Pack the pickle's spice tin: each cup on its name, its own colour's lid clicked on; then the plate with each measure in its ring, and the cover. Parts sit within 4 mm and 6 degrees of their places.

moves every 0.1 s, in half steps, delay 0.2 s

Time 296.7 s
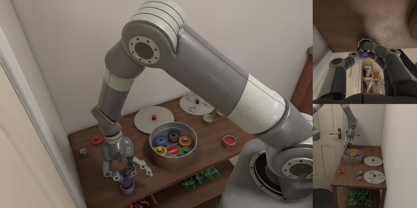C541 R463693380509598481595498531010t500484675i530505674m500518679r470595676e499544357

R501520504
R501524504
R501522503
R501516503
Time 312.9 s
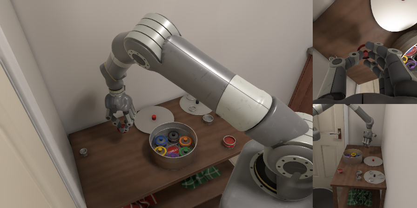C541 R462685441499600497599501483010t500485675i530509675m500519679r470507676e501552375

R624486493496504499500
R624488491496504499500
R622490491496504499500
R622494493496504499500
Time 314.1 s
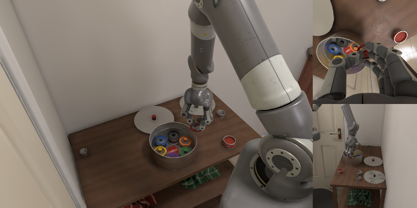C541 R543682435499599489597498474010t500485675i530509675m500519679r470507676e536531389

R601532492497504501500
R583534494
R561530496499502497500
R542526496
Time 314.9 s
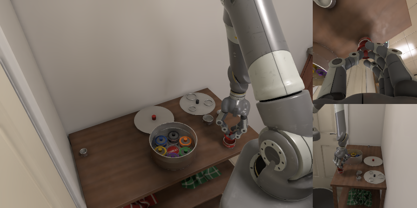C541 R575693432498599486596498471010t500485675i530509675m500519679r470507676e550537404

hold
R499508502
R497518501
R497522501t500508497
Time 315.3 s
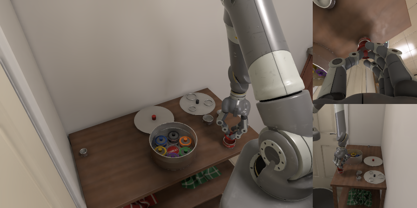C541 R575693432498599486596498471010t500485675i530509675m500518679r470507676e550538404

R500522500i500500501m500485495
R502518501t500507498i500501501
R502510501r500501501
R501504503t500506498m500488496
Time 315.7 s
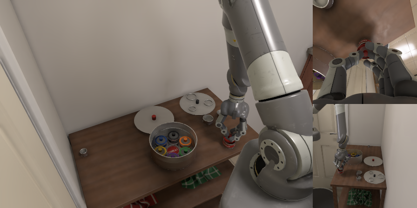C541 R575698433498599486596498471010t500485675i530510676m500518679r470507676e551541408

R499502502504500499500t500506498i500501501r500502501
R498504499510500497500t500504498i500502500m500490496
R499504497515500495500t500503499i500503501m500491497r500502501
R498504495517500495500r500502501
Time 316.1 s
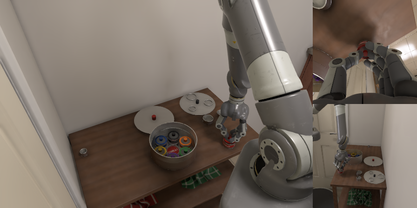C541 R575700433499599489596498471011t500483676i530511677m500518679r470509677e551541407

R498504493514500497500t500505498m500491497r500501500
R499502496510500497500m500490497
R501502498
Rt500506498i500499500
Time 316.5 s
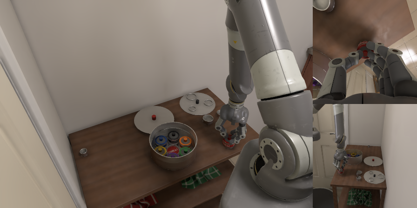C541 R575700432502600500596498471011t500483676i530513677m500517679r470510677e555538406

R500502500t500507497i500499499m500489496r500499499
hold
R499496502493500502500r500499500
R501484503486500503500t500509497i500499500m500488496r500499500
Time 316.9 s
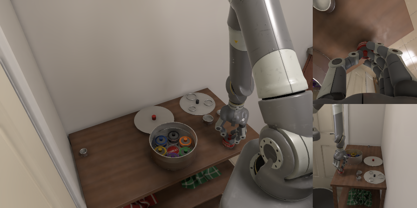C541 R575700432502600500596498471010t500483676i530512676m500517679r470509676e556538406

R501478504483500505500t500511496i500498499m500487495r500498499
R499480502483500507500r500498499
R502488501488500504500t500509497i500499500r500499500
R502496501
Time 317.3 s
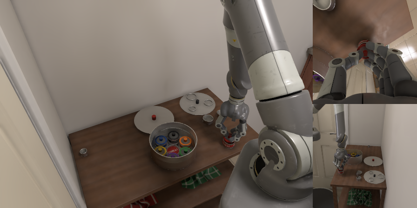C541 R575696433498599488596498471010t500484676i530510676m500518679r470508676e551539405

R500498500498500499500t500508497
Rt500507497i500501500m500489496r500501500
Rt500506498
R500502500t500505499i500502501m500490497r500502501
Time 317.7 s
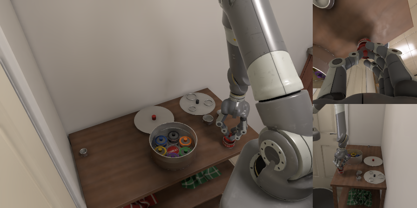C541 R575696433498599486596498471010t500484676i530510676m500517679r470508676e550539405

R500504500t500505498m500490496
R499508502m500489496
R499512502t500504498m500491497r500501500
R500512500i500501500m500492497r500501500
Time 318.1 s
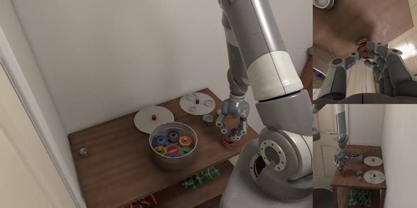C541 R575697433498599486596498471011t500483676i530512677m500517679r470510677e550540406

R500510500m500491497
R499508502t500506498
R501504503t500508497i500499499m500490496r500499499
R501502503503500499500t500509496i500498499m500489496
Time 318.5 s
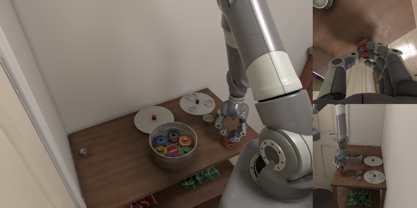C541 R575699433498599486596498471011t500482676i530513677m500517679r470510677e550542408

R500504500510500497500t500509497
R499504497514500497500t500510497i500498500m500488496r500499500
R498504495517500495500t500511496r500498500
R498504493515500495500t500510496m500487495
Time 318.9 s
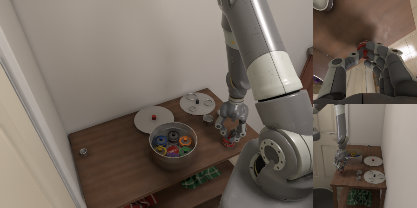C541 R575700433500600492596498471010t500483676i530511676m500517679r470509676e551540407

R499502496510500497500t500507497m500488496r500499500
Rt500505498i500501500m500489496r500502500
Rt500504499i500502501m500490497r500503501
Rt500503499m500491497
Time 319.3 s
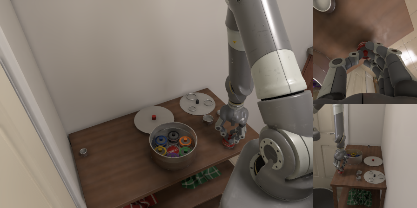C541 R575700433502600500596498471010t500484676i530510676m500518679r470508676e554538406

Rt500504499m500489496r500501501
R500512500t500509496i500498499m500487495r500498499
R500524500t500512495i500496498m500485494r500496498
R500524500t500514494m500488497
hold
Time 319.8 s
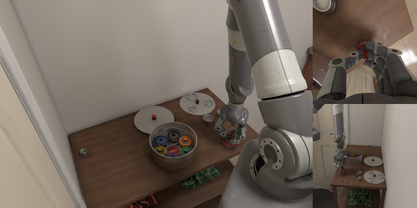C541 R575701433502600500596498471010t500484675i530510676m500518678r470508676e555538406

R501522498r500499500
hold
R501520498
R501500498
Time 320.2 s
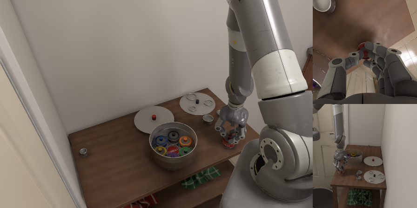C541 R575701433502600500596498471010t500485675i530508675m500518678r470506675e555538406

R497474497
R476448496m500486496
R449432494497500501500m500484494
R424430492496500501500t500510496m500483494e445458429
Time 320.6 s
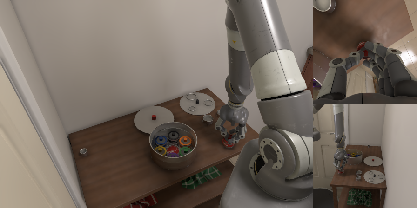C541 R574697433502600499596498471010t500487674i530508675m500520680r470506675e551535401

R410434491494500498500e450462427
R403440491494500498500e447472428
R398446489494500500500e450482431
R396452488494500500500
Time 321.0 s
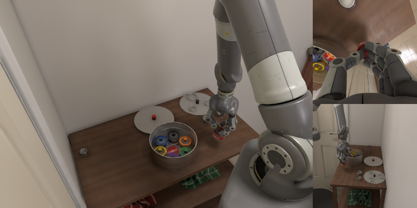C541 R557682431502600497596497471010t500487675i530508675m500520680r470506675e539526385

R395458490494500500500
R393470489493500502500
R391482489493500502500
R406500490
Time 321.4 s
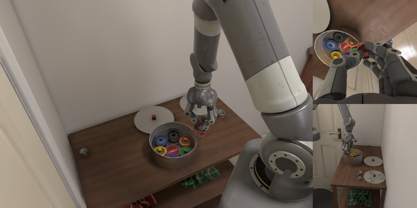C541 R531671428502600492596496471010t500487675i530508675m500520680r470506675e530524372

R422514491496498501500
R445522493
R465524498
R484516498499500502500
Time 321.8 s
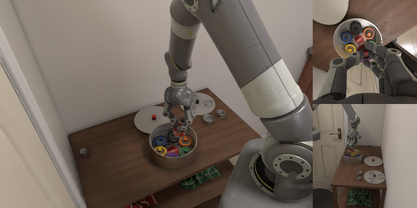C541 R514673426503599489596494471010t500487675i530508675m500520680r470506675e522529371

hold
hold
hold
R500500500
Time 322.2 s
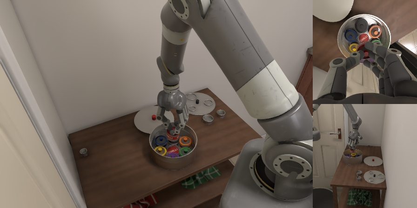C541 R511675425502599489596495471010t500487675i530508675m500520680r470506675e520530372

R497510501499500497500
R497536503494500492500
R495562502493500489500
R497578503m500482493r500499500
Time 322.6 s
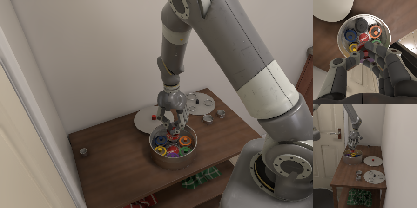C541 R511679426505599487596492472010t500487675i530508675m500520680r470506675e517534373

R500574500
R503558499
R500542500
R499524502
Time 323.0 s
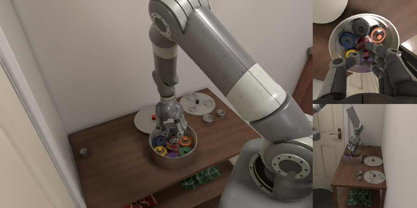C541 R511693426508599485595488472010t500487675i530508675m500520680r470506675e510545381

R501508503
R501500503502500501500
R500502500504500499500
R499504496510500497500
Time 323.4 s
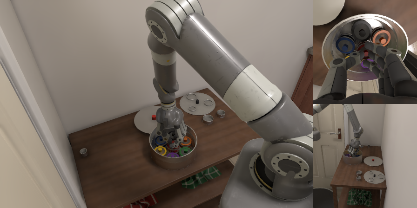C541 R511698426508599485595489472010t500487675i530508675m500520680r470505675e509547382

R498504493512500496500
R496504492512500496500
R498506493510500497500
hold
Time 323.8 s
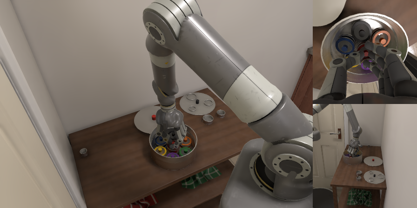C541 R510699425510599493595489471010t500487675i530508675m500520680r470505675e506546378

hold
hold
Rt500509496m500482493
R500502500t500506498m500489496
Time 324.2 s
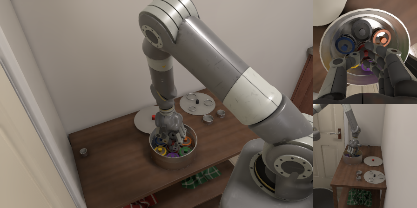C541 R510699425510599495595489471009t500487675i530508675m500520680r470505675e506546376

Rt500501500m500498500
R503500499501500503500t500499500i500501500m500501500r500501500
R507500498504500508500t500497500i500503500m500502500r500503500
R510488497504500512500t500496499i500505500m500503499r500505500e540468519
